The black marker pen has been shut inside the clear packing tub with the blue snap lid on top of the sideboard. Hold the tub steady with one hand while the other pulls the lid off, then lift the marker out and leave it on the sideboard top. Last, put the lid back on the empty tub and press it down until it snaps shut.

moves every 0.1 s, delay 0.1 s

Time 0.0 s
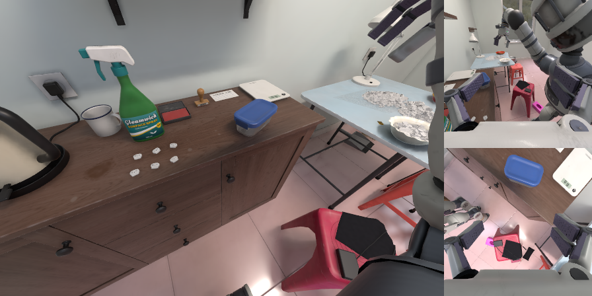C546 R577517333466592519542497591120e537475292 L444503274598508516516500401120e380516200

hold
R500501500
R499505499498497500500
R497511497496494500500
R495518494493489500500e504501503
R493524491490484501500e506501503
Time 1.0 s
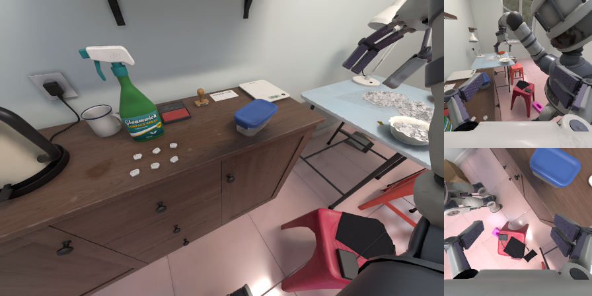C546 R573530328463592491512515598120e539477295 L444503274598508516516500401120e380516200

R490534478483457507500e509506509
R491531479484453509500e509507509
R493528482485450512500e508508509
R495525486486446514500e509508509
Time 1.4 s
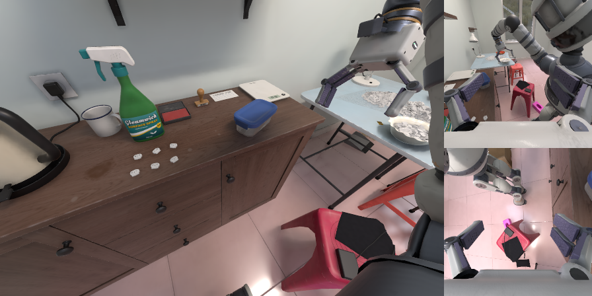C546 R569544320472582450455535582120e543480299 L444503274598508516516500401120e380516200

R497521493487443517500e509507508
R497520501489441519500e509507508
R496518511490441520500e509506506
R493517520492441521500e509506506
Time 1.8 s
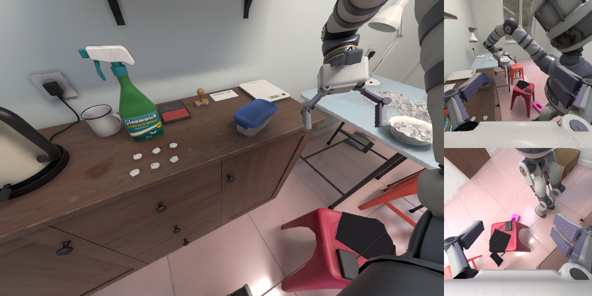C546 R567553316505567426406528519120e546483302 L444503274598508516516500401120e380516200

R488515528494441522500e508505505
R482512535496442521500e508503503
R476508540498445519500e509503503
R471504543500448518500e509502501
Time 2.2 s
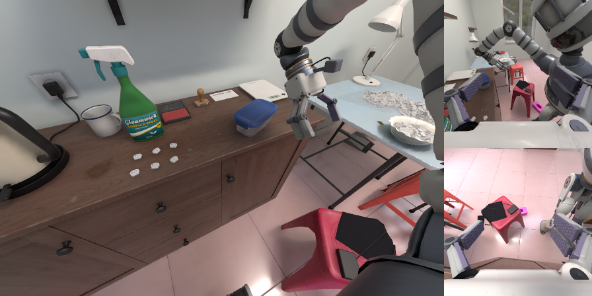C546 R563560326543567440420499440120e549485304 L444503274598508516516500401120e380516200

R468499543502452516500e509501500
R465494542504455514500e508501500
R464488539506460511500e509500500
R466486534507465509500e508500500
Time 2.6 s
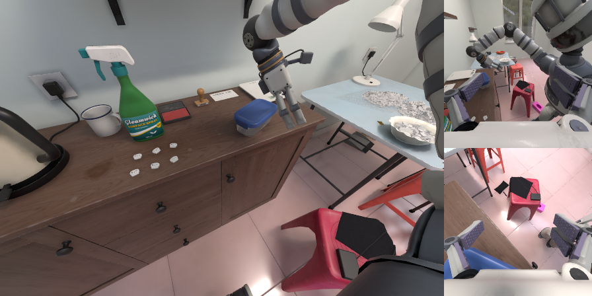C546 R550559344556579477478487403120e552486305 L444503274598508516516500401120e380516200

R469484529507471507500e507500500
R474485523506477506500e506500500
R480486518505482504500e505500499
R486490512504488503500e502499499
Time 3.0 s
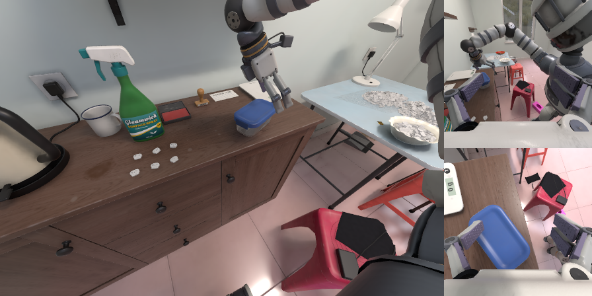C546 R538553356551586507521495402120e555487306 L444503274598508516516500401120e380516200

R492495507503493501500e502500500
R497496503
hold
hold
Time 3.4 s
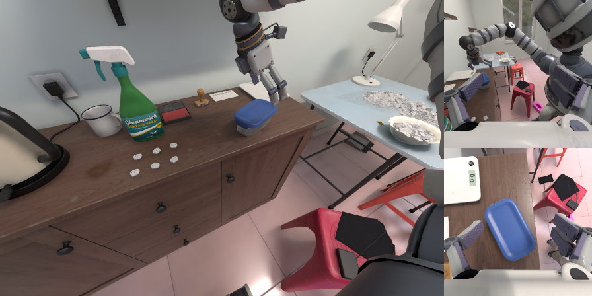C546 R534550360548586517533500406120e555487306 L444503274598508516516500401120e380516200

hold
R500501500500500501500 L501501501500499500488
R498503500499496502500 L508509506500496500500
R496505501498491502500 L517518512500493500500
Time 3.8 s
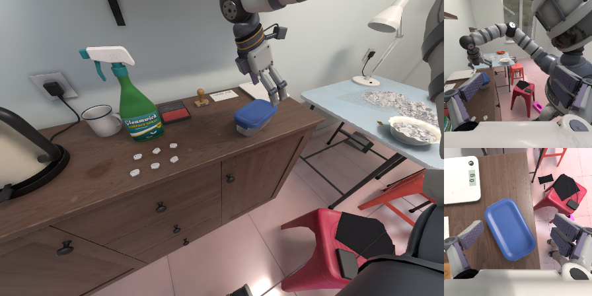C546 R534551360547587517533500406120e556487305 L444504275598508517517500401120e380516200

R493507502498486503500 L525527518501489500500
R492509502497483504500 L530533522501485499500
R491510502497482505500 L532536523501484499500
R491510502497482505500 L533537524500483500500
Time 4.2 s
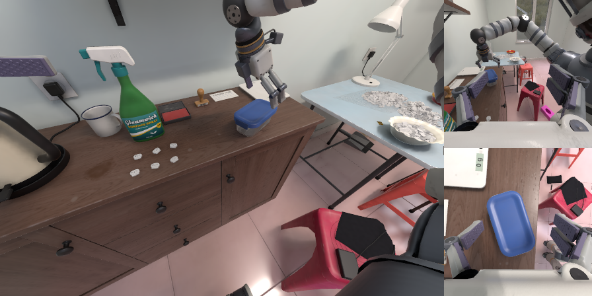C546 R531554360539589522551499414120e559487305 L455515282594507532532500405108e380518200

R492509501498483505500 L532538524500483500500
R493508501498484504500 L533538524500483500500
R495506501498488503500 L533538524500484500500
R496505501498492502500 L534539525500484500500
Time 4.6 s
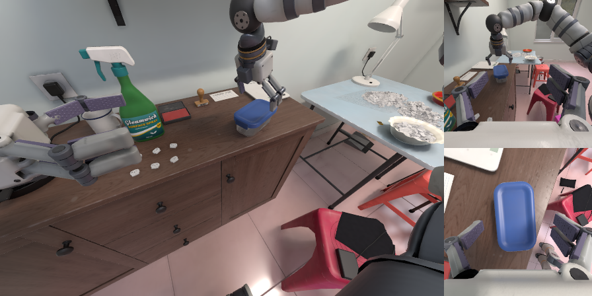C546 R528557361528592527570500428120e564489305 L468530292585506552552500415108e379521206

L533539525501484500500
L533538524501483500500e513552548
L532536523501483499500
L532536524501483499500
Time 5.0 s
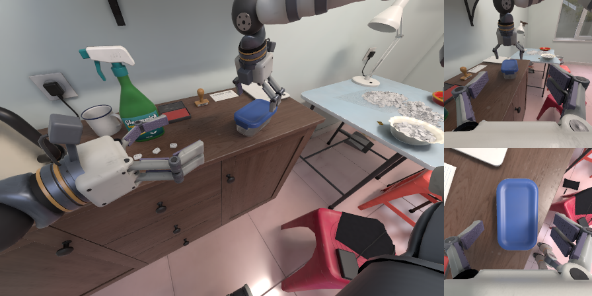C546 R527558361526593527573500432120e565489306 L482545302572506569570501428108e382538223

L533537524500484499500
L533537524500484499500
L533537523500483499500
L533537523501483499500
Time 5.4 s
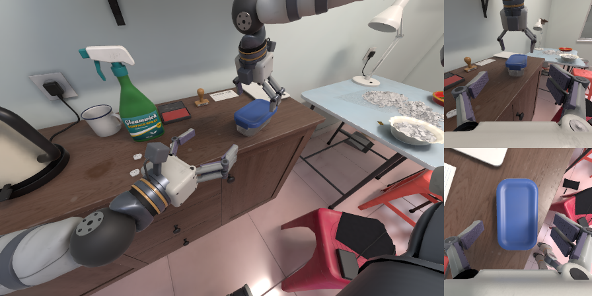C546 R527558361526593527573500432120e565489306 L495560312555505583584500445108e396559241

L530534521501485500500
L527530518500487500500
L521523513500490500500
L515517509500493500500
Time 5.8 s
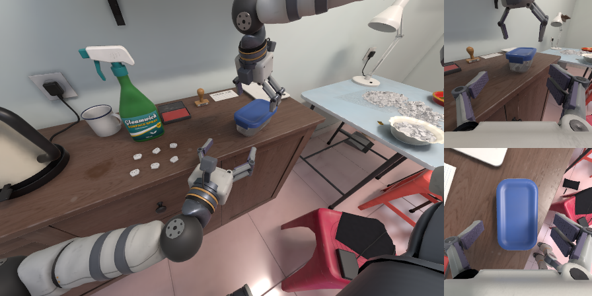C546 R527558361526593527573500432120e565489306 L506573320537504593593500462108e417575249

L508509505
R499500500
hold
hold
hold
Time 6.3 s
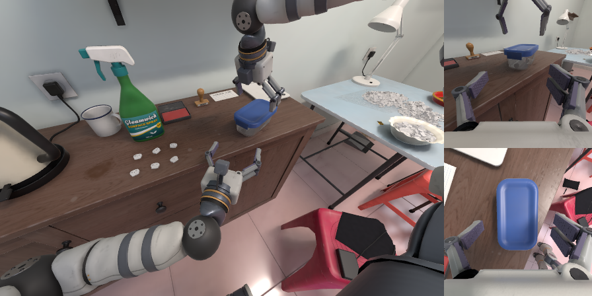C546 R527558361526593527573500431120e565489306 L509576321533504594594500467108e425579250

R501511502e502507504
R502521504
R503527504
R502523504 L500499501
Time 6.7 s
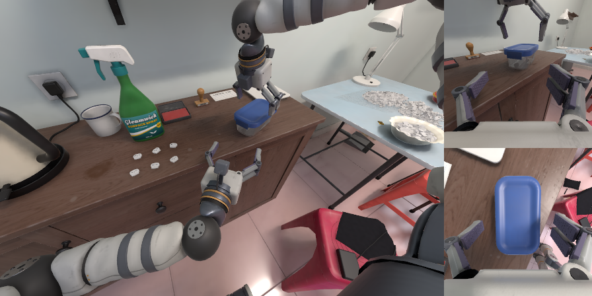C546 R528563362526593527573500432120e565491307 L509576321533504594594500467108e425579250

R502519503
R502515502
hold
R501503500
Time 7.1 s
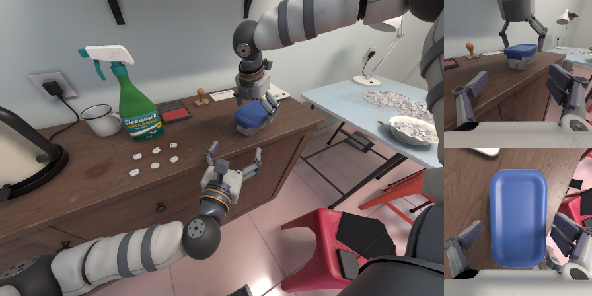C546 R528570363526593527573500431120e564494309 L509575321533504594594500466108e425579250

R500500500
R500500500500499500468
hold
hold
hold
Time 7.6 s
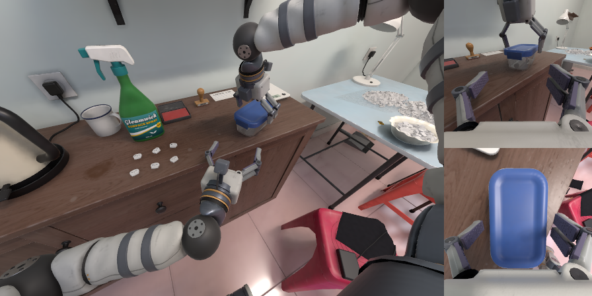C546 R529571363526593527573500432120e565494309 L509575321533504594594500466108e425579250

hold
hold
hold
hold
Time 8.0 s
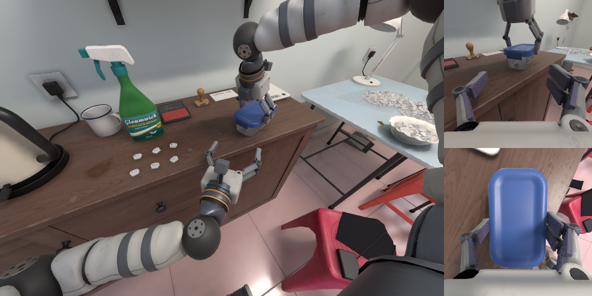C546 R529570363526593527573500432097e565494309 L509575321533504594594500466108e425579250

hold
hold
R499488498500499500500
R497478495500497500500
R491477485500491500500
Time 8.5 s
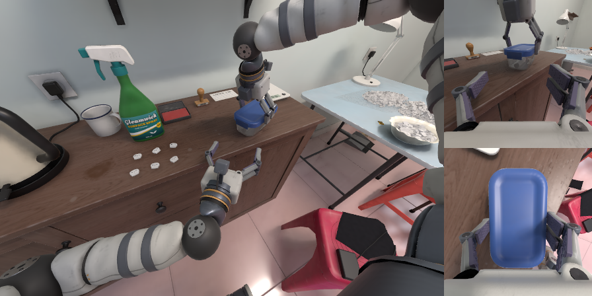C546 R528569362526593527574500432097e565493308 L509575321533504594594500466108e425579250

R485486476500485500500e510491491
R482494470500482500500e513496494
R481499469499481500500e514504499
R483503471499482500500e513509502
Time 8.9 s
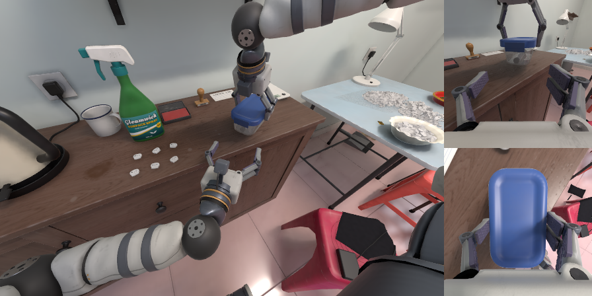C546 R523563354520592532584500446097e569490305 L509576322534504594594500466108e425579250

R486506476499485500500e510511504 L500502501
R490510484499490500500e505510505 L503506510
R494515491499494500500 L506510519
R498518497 L508511524
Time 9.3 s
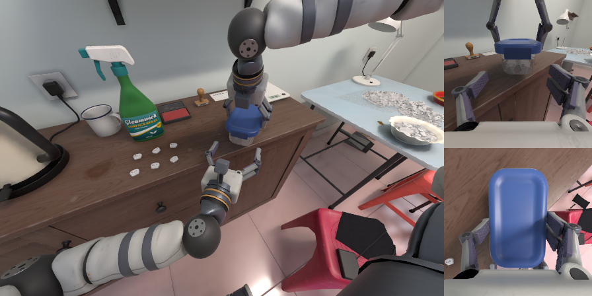C546 R518565345513593535594500465097e572493306 L510576323533504594594500467108e425579251

R500514499 L508506523
R500508499 L507502520
R500503500 L506501517
L503501510
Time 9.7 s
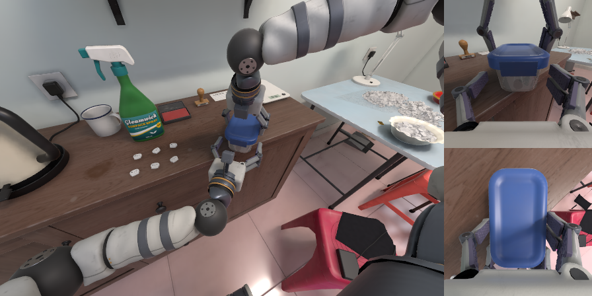C546 R517571344513593535594500467097e572495308 L513579332533503594594500467108e430578254

R500500500
L500500500
L500500500500500500461
hold
hold
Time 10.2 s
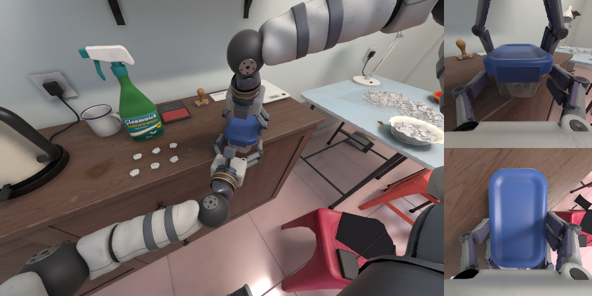C546 R517571344513593535594500467097e572495308 L514580334533504594594500467108e432578255

hold
hold
hold
hold
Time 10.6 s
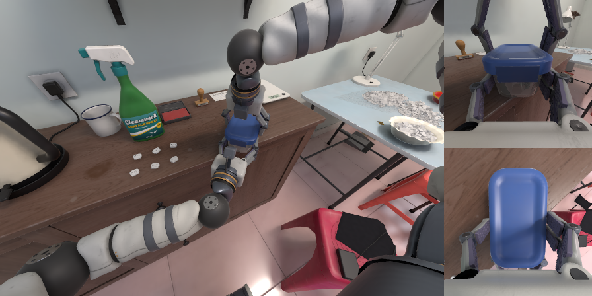C546 R517571344513593535594500467097e572495308 L514580334534504594594500466078e432578255

hold
R500497500 L500502501
R500493500 L500503501
R500490499 L500504500
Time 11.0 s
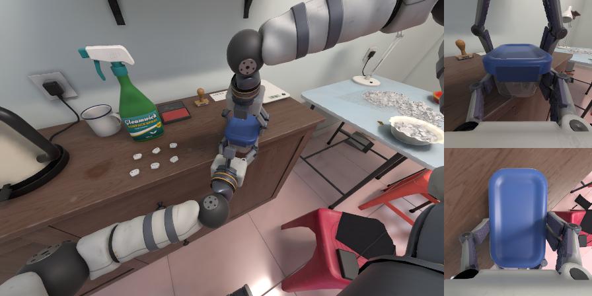C546 R517570344513593535594500467097e572495308 L514580334534503594594500466078e432578255

R500488499 L499505500
R500490499e504500499
R500490500e504502500
R500490500e504504501
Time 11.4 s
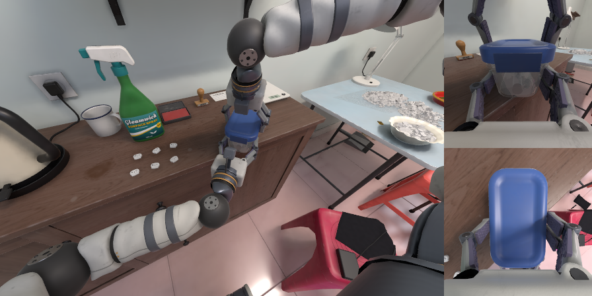C546 R517567344513593535594500467097e572494307 L514580335533503594594500466078e432578255

R500490500500500500500e504504501
R500488501e504502500 L499502500
R500488501e503502500 L499500500
R500492501
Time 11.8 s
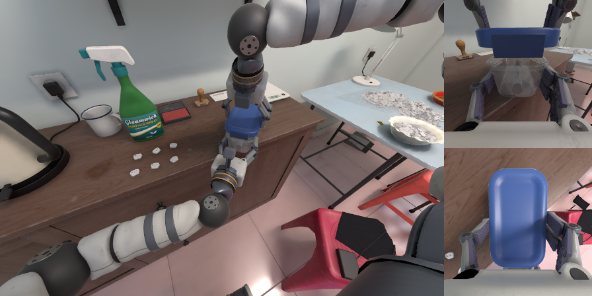C546 R517562344512593535594500467097e574496307 L514580335533503594594500466078e432578255

hold
R500499500
hold
hold
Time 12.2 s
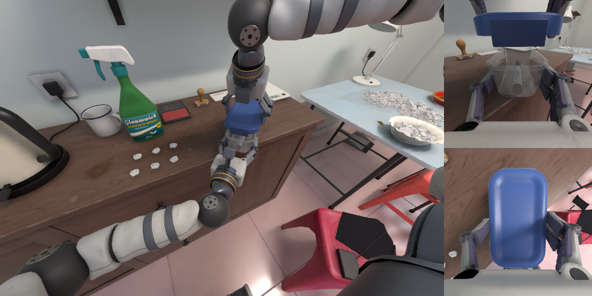C546 R517560344512593535594500467097e574496307 L514580334533503594594500467078e432578255

R501500513500498500500
R502500527500496500500
R504500541500494500500
R505500549501492500500
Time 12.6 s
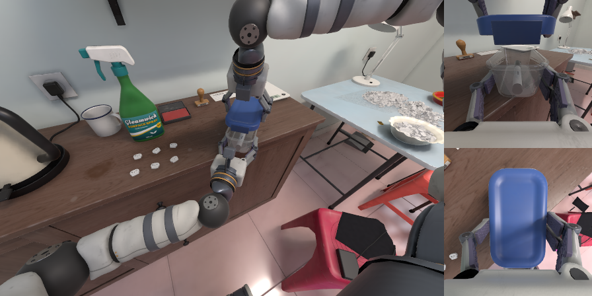C546 R517560349512593535595499469097e574497308 L514580334533503594594500467078e432578255

R505500553501491500500
R505500554501491500500
R505500554502491500500e486514512
R505501554502491500500e483517513
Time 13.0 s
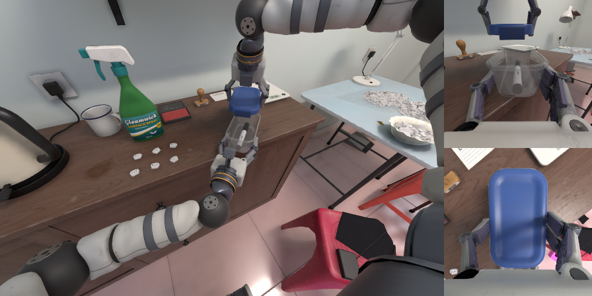C546 R519560368508593535598499480097e571500311 L514580334533503594594500467078e432578255

R504509549502492500500
R503519541502494500500
R502529527502496500500
R501535513
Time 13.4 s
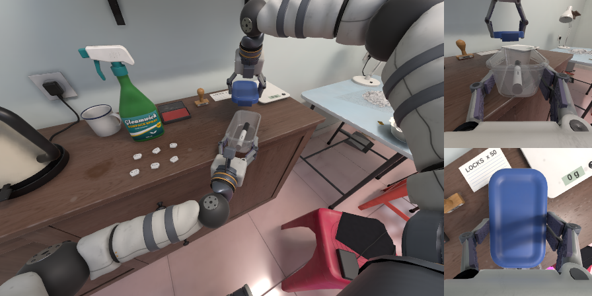C546 R521564388504593536600499491097e563507316 L514580334533504594594500467078e432578255

R500533504
R500527500
R500521500
R500517500500500501519
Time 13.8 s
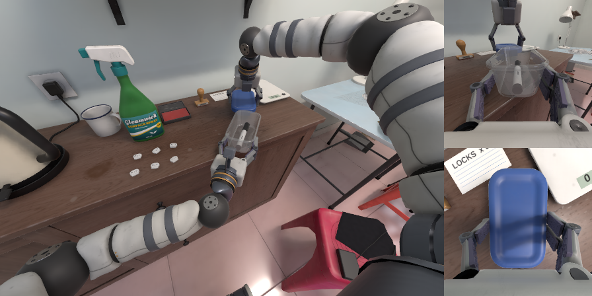C546 R522576391504593537600499492097e562513318 L514580334533503594594500467078e432578255

R499510500
R500504499500500500500
hold
hold
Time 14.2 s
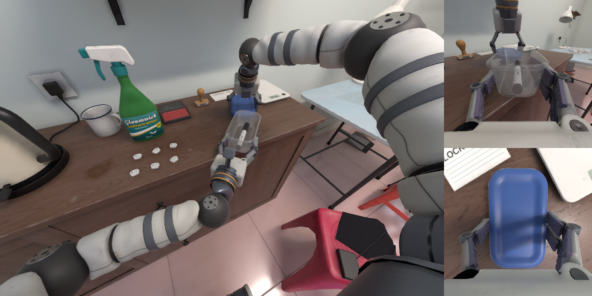C546 R522581391503593537600500492101e562514318 L514580334533504594594500467078e432578255

hold
hold
hold
R499486500
R499470500e502491496
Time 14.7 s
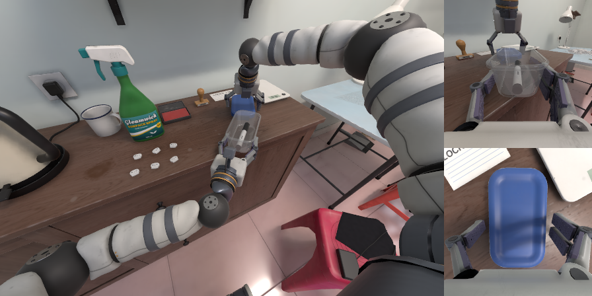C546 R522581391504593537600499492116e562514318 L514580334533503594594500467078e432578255

R499455496
R500451489499501500460
R497460473498504500460
R496474457498507500460
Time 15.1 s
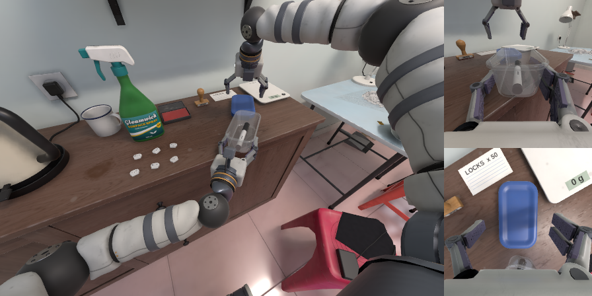C546 R521563388503593537600500491116e563508316 L514580334533503594594500467078e432578255

R495489446498509500500e522483487
R494497441497509501500e520488489
R494501441496509501460e515490490
R494502442495509500460e510490491
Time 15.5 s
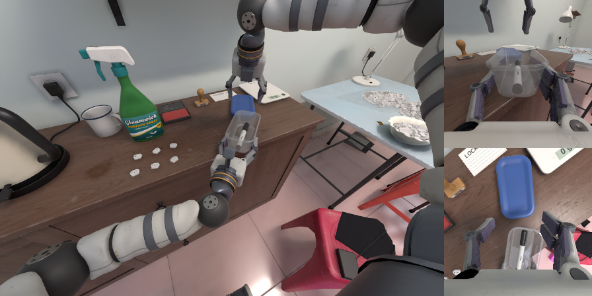C546 R519559367507593535598501480077e571501311 L514580335533504594594500467078e432578255

R495501445496508500460e507491492
R495501451496507500460
R497502461497506500460
R497501473497504500470
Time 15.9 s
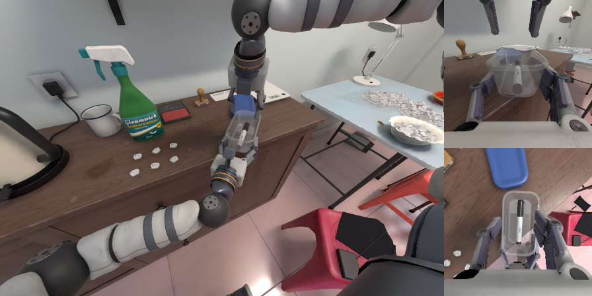C546 R517559346510594532595500470052e575497307 L514580334533503594594500467078e432578255

R499501485
R500501494498501500500
hold
hold
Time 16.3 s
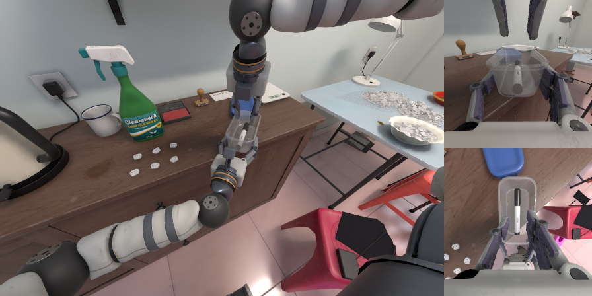C546 R516559341510595530594500467034e575495306 L514580334533503594594500467078e432578255

hold
hold
R499511503
R499522506
R501531507
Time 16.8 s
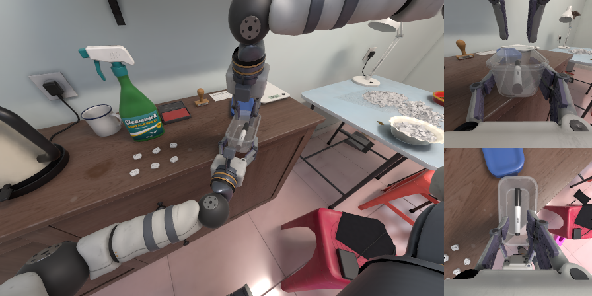C546 R516561342510595529594500467034e575495307 L514580334533504594594500467078e432578255

R502531507
R502529505e500514508
R501525504
R501520502
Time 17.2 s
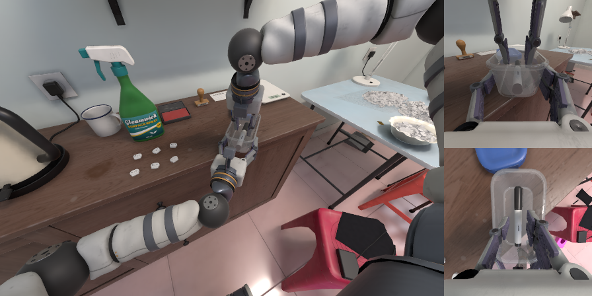C546 R517573344511595529594500467034e573500310 L514580335533504594594500467078e432578255

R500515500
R500508499
hold
hold
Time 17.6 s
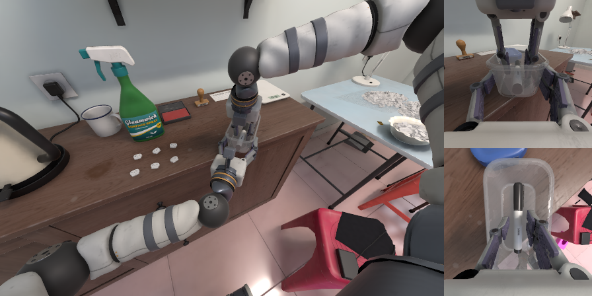C546 R517579345511595529594500467034e573503312 L514580335533504594594500467078e432578255

R500500500500500500477
hold
hold
hold
hold
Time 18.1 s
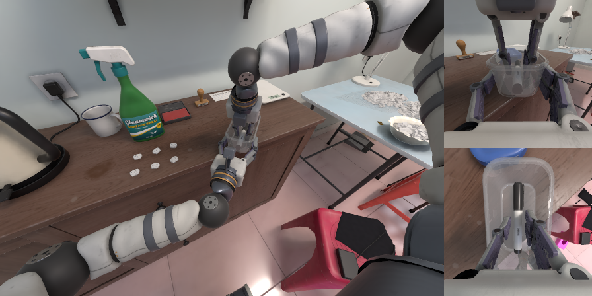C546 R517579345510595529594500467019e573503312 L514580335533504594594500467078e432578255

hold
hold
R500499500500500500493
hold
hold
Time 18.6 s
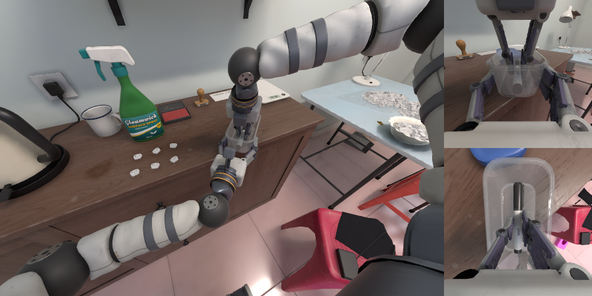C546 R517579345511595529594500467016e573503312 L514580335533504594594500467078e432578255

hold
R500487501
R500473501
R500461500
